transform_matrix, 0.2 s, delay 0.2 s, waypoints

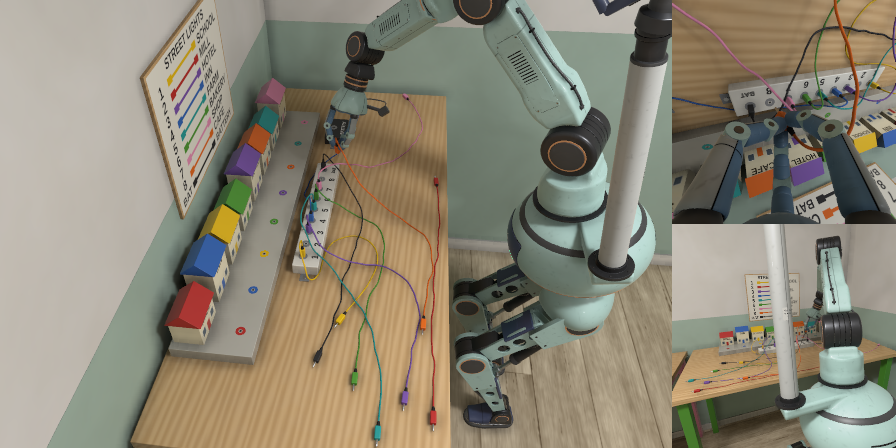R 504 -139 907, 23 34 -91, 47 79 41, 3, tips 0 -5 144, 11 3 146, -11 2 147. Base. Camera 329 1078 1790, 11 -71 -69, -99 -13 -2
matrix: -0.854 0.467 0.231 0.504 0.520 0.785 0.335 -0.139 -0.025 0.407 -0.913 0.907; gripper: 0.003; thumb: 0.000 -0.005 0.144; index: 0.011 0.003 0.146; middle: -0.011 0.002 0.147
base: 0.000 0.000 0.000

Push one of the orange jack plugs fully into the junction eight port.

matrix: -0.830 0.479 0.287 0.543 0.558 0.701 0.443 -0.139 0.011 0.528 -0.849 0.862; gripper: 0.000; thumb: 0.000 -0.003 0.143; index: 0.000 0.000 0.142; middle: 0.001 -0.001 0.141
